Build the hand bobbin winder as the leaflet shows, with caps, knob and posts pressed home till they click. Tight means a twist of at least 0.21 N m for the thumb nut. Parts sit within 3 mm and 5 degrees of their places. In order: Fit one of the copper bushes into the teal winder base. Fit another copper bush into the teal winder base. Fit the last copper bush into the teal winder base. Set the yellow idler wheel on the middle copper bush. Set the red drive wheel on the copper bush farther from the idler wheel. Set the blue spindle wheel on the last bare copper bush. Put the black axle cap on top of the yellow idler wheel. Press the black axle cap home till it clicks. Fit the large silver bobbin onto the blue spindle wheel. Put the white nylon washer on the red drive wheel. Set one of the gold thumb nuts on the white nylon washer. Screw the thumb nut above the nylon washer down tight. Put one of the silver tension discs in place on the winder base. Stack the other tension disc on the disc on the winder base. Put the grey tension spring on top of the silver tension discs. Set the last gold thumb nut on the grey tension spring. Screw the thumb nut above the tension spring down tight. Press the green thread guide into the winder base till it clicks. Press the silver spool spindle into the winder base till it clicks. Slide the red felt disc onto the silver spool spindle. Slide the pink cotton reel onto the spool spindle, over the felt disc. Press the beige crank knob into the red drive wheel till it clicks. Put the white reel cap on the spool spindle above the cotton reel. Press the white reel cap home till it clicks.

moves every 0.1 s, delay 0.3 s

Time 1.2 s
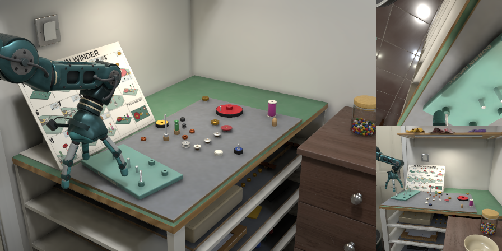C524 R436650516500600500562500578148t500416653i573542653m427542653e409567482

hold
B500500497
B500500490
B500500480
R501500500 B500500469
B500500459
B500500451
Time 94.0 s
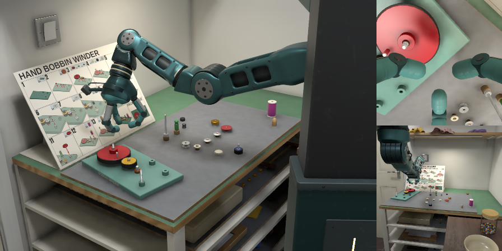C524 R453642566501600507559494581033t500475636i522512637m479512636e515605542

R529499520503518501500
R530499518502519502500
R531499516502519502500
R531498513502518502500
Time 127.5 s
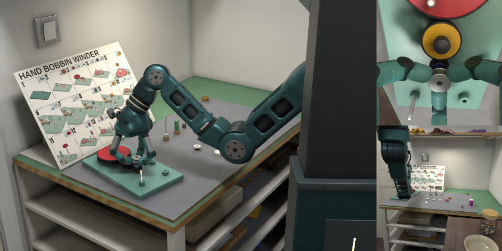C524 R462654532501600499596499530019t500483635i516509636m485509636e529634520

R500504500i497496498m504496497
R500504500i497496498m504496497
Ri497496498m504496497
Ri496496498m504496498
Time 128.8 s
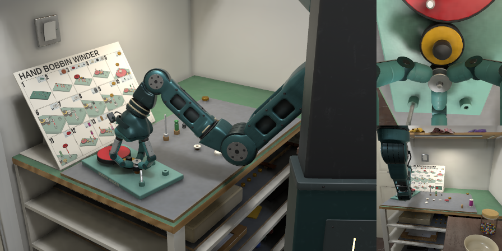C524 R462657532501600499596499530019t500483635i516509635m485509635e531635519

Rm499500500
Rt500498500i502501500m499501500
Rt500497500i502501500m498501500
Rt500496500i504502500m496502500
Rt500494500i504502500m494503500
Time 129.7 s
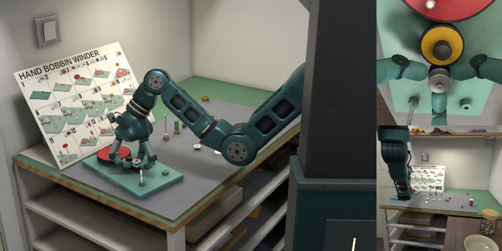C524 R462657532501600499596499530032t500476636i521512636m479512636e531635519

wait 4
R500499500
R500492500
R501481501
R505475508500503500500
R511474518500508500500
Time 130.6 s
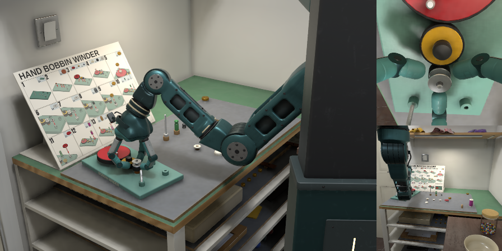C524 R462656532501600499596499530034t500474636i522512636m478513636e530635519

R519485528500512499500
R524499535500515499500
R528508536500517500500
R530509535500517500500
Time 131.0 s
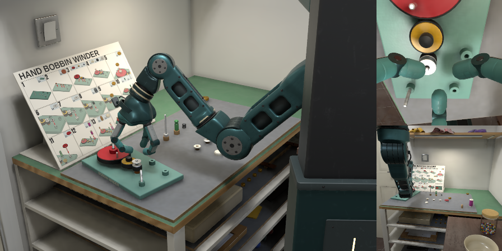C524 R467646539501600500598499520034t500474636i522512636m478513636e529633524

R531509532501517500500
R532508530501517500500
R533508529501517500500
R534507527500516499500
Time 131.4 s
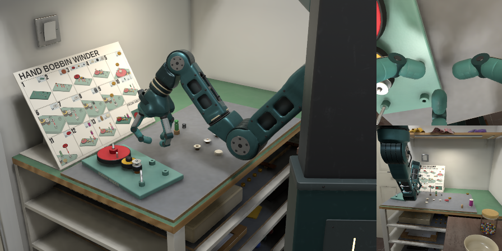C524 R478649553501600499600499497034t500474636i522512636m478513636e535636528

R535507525500516499500
R535507523501516500500
R530511518501514500500
R522516511500510500500
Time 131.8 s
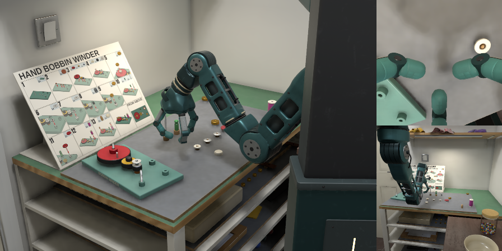C524 R492653565500600499596499473034t500474636i522512636m478513636e545640530

R511513506501505500500
R503505502
hold
R500500500
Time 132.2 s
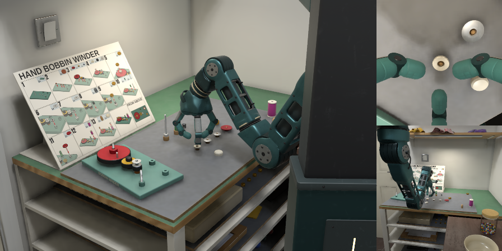C524 R504658572500600500589500455034t500474636i522512636m478513636e554645529

Rt500501500i499500500m501499500
R500506500
R499513500
R499514499t500501500
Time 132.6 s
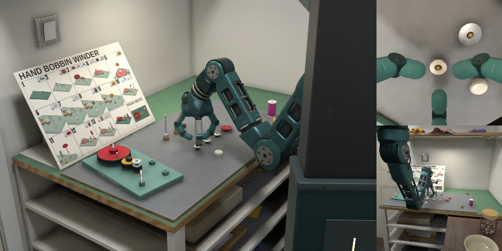C524 R504659572500600500589500455034t500474636i522512636m478513636e554645529

R499510499
hold
R500501500
hold
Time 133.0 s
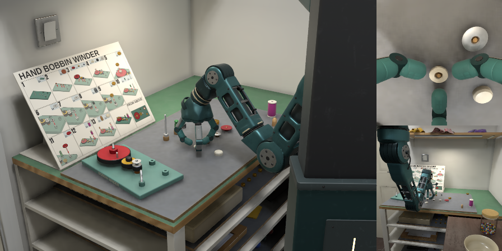C524 R504664572500600500589500455032t500476636i521512636m479512636e556646527

hold
Rt500504500i497498500m503498500
Rt500509500i492495500m508495500
Rt500511500i490494500m510494500
Rt500500499i498499499m502499499
Rt500501498i497498497m503498497
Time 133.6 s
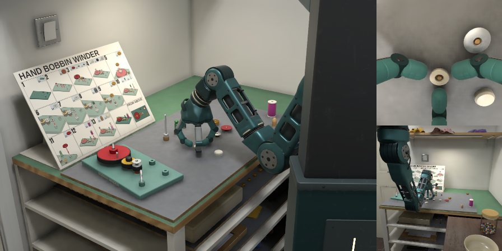C524 R504664572500600500589500455029t500478636i520511636m480511636e556646526

Rm503498496
Rt500503499i496498498m504498498
Rt500503499i496497498m504497498
Rt500504498i495497497m505497497
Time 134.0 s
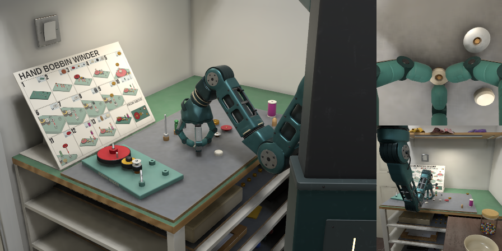C524 R504664572500600500589500455017t500483635i514508635m486508635e556646526

hold
hold
R498488500
R494477501499498499500
R480475501500492499500
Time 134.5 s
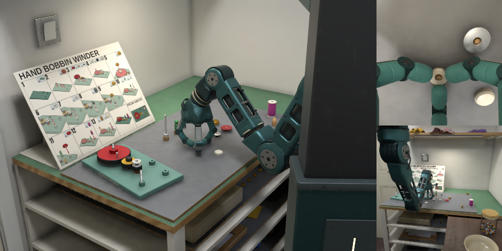C524 R504664572500600500589500455017t500483636i514508635m486508635e556646527

R466481500500487499500
R458487498500484499500
R457492496500483499500
R456493493500483500500
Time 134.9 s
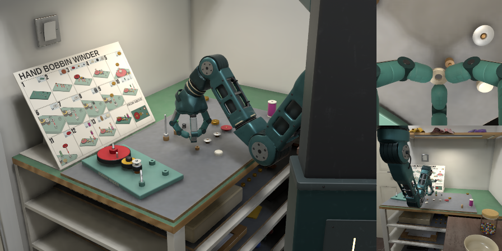C524 R498656572501600500593499462016t500483636i514508635m486508635e551643531

R456493491500483500500
R457492488500483500500
R457491485500483501500
R458490482499483501500
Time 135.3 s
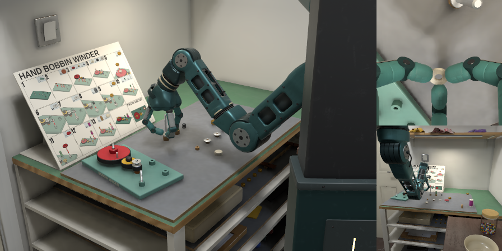C524 R476651570503600501599497490016t500483636i514508635m486508635e535632535

R458489479499484502500
R460488476499484502500
R463489475499484502500
R471497479500487501500
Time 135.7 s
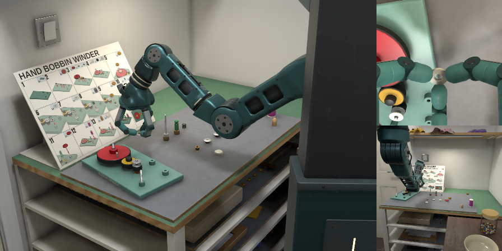C524 R460648563503600500599497513016t500483636i514508635m486508635e526625536

R481505485500492501500
R491506492499496501500
hold
R500500501500500501500
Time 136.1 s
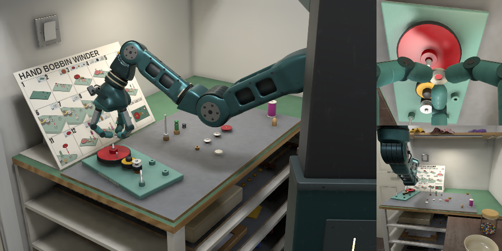C524 R446646553502600500594498533016t500483636i514508635m486508635e516615533

hold
hold
R501502500500500501500
R501504500500500502500
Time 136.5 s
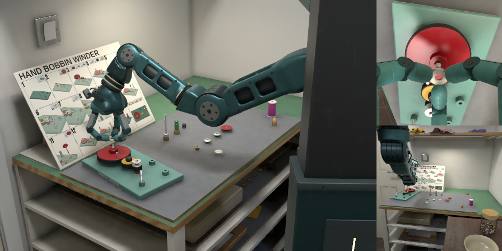C524 R444647552500600500594500535016t500483636i514508635m486508635e515614532

R500505500
R500506500
R501506499
R500506500
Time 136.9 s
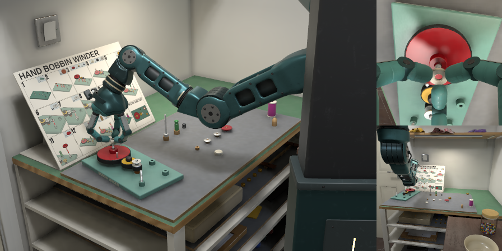C524 R444648552498600500594502535016t500483636i514508635m486508635e517616532

R500505500
R500505500
R500505500
R500505500
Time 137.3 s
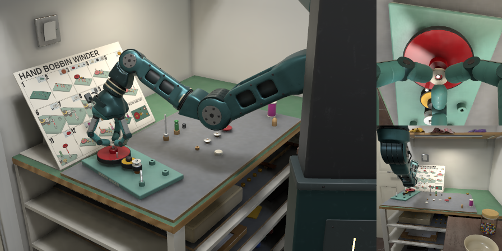C524 R444651552499600500594501535016t500483636i514508635m486508635e517617532

R500505500
R500505500
R501504500
hold
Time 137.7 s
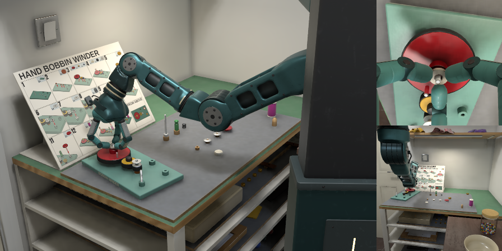C524 R444653552499600500594502535016t500483636i514508635m486508635e518617532

R500502501
hold
hold
Rt500502499i498499499m502499499
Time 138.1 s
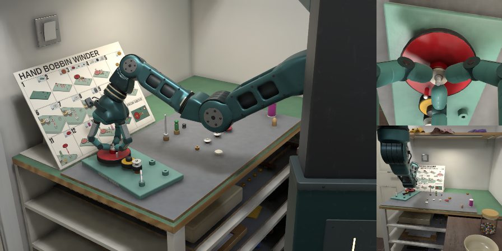C524 R444653552498600500594502535017t500483636i514508635m486508635e518618531

Rt500499500i500500501m499500500
Ri501501500
Rt500498500i502501500m498501500
Rt500497500i503502500m497501500
Rt500496500i504502500m496502500
Rt500491502i507504501m493504501
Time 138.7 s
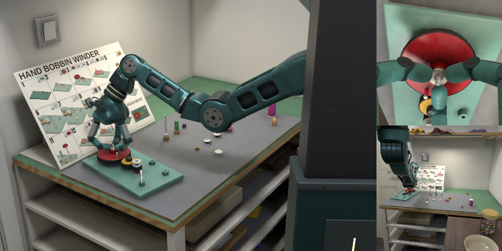C524 R444654552498600500594502535018t500482635i515508636m485508635e518618531

Rt500493501m493504501
Ri505503501
hold
hold
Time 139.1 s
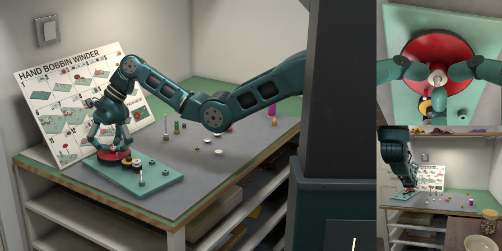C524 R444654552499600500594501535027t500478636i518511636m482511635e518618531

hold
hold
hold
R500499500
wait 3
R500492500
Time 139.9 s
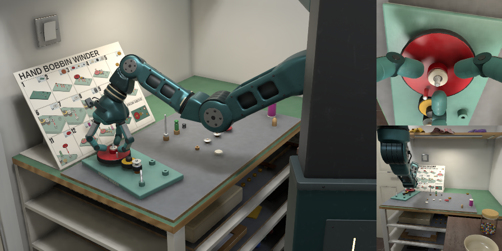C524 R444654552499600500594501535038t500473636i523513637m477514636e518618531

R500480501
R505473510501503500500
R513472523501507500500
R521480534500511500500
R526490541500513499500
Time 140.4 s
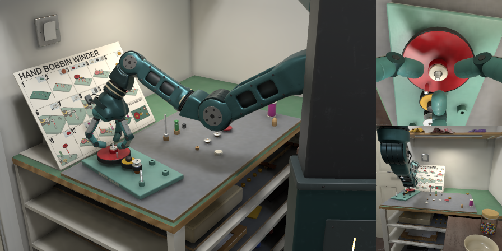C524 R444648553498600500594502535038t500473636i523513637m476514636e517616533

R529497542500514499500
R530498541500514499500
R532498540500514499500
R534498539500514499500
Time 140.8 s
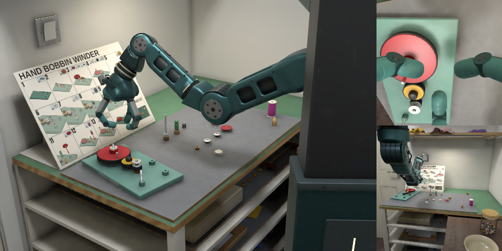C524 R452641566499600501598501521038t500473636i523513637m476514636e520615539

R536499537500514500500
R537498536500515500500
R538498534500515499500
R539498532500515499500
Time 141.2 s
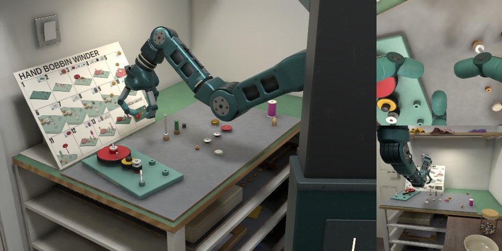C524 R468640585500600500600500497038t500473636i523513637m476514636e529618548

R541498531500515499500
R543498530500515500500
R544498527501515500500
R544500525500515499500
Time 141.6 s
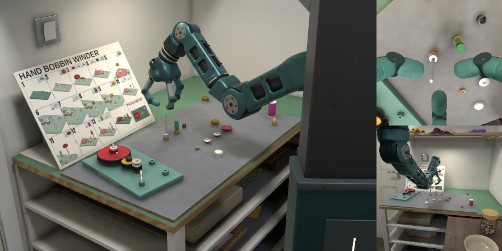C524 R485639600500600500597500474038t500473636i523513637m476514636e538619555

R544506523500515499500
R543513520500515500500
R538525516500513500500
R529537511500509500500
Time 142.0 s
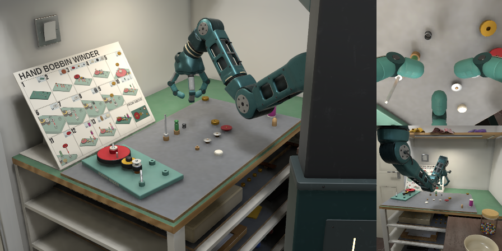C524 R504639612500600500588500453038t500473636i523513637m476514636e548622559

R518541506500505500500
R508537503501503500500
R502525501
hold
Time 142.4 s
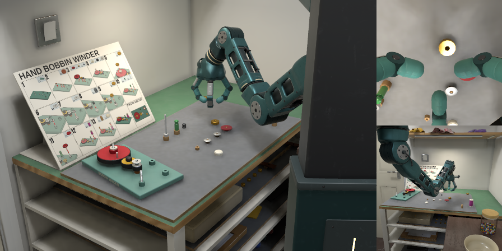C524 R519652618500600499579500439038t500473636i523513637m477514636e556630556

R500502500
hold
hold
R500504500
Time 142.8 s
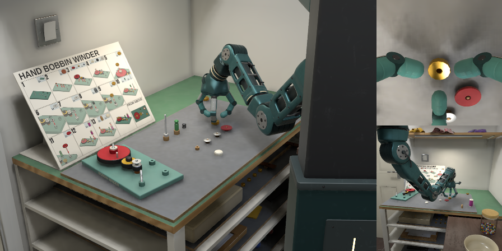C524 R520660619500600500578500437038t500473636i523513637m476514636e558632553

R500512500
R500514500499500500500
R500510500
R500504500
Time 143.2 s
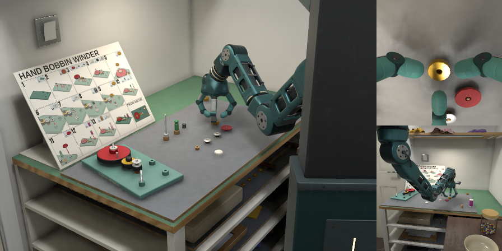C524 R520662619500600500578500437038t500473636i523513637m476514636e558633553

hold
hold
Rt500505500i497498500m503498500
Rt500506500i495497500m504498500
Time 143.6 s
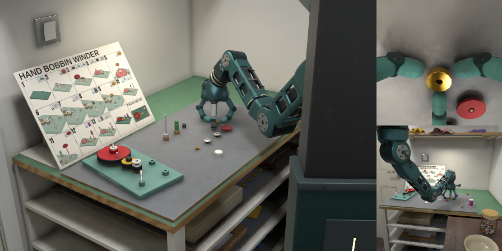C524 R520666619500600500578500437038t500473636i523513637m476514636e558633552

Rt500506500m504498500
Rt500504500i495497500m504498500
Ri496497500m504498500
Rt500498500i499500500m504498500
Rt500499499i498499498m501499499
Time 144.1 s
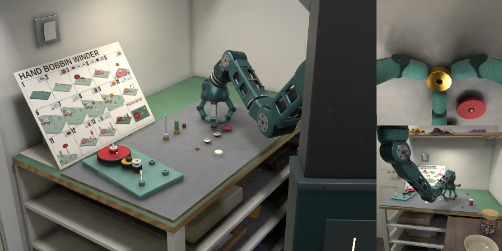C524 R520666619500600500578500437028t500478636i519511637m480512636e558633552

Rt500502498i495497496m504498497
Rt500503498
Ri496498498
hold
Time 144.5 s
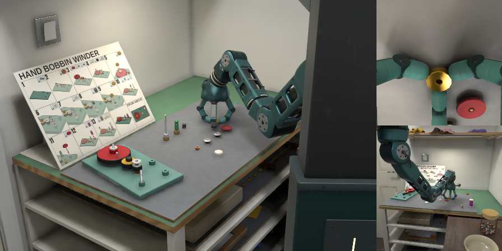C524 R520665618500600500578500437026t500478636i518510637m482510637e558633552

hold
R500486500i496498498
R499471500
R495458499500497499500
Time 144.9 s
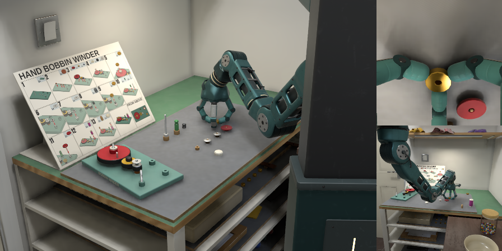C524 R520666618500600500578500437024t500479636i517510636m482510636e558633552

R489454496500494499500
R479458492500490499500m504498498
R471467488499486498500m503498498
R467478486499483497500t500503499m504498498
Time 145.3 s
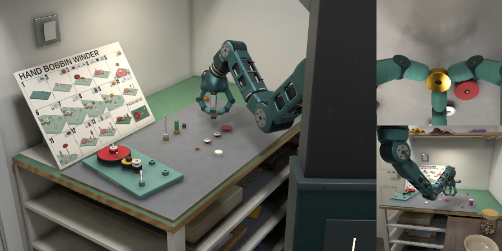C524 R519655618500600500579500439024t500479636i517510636m482510636e556630555

R466487485499482498500t500503498i495497497m505497497
R466495483499482498500t500502499i496498498m503498498
R467499482499482499500
R467500481499482499500
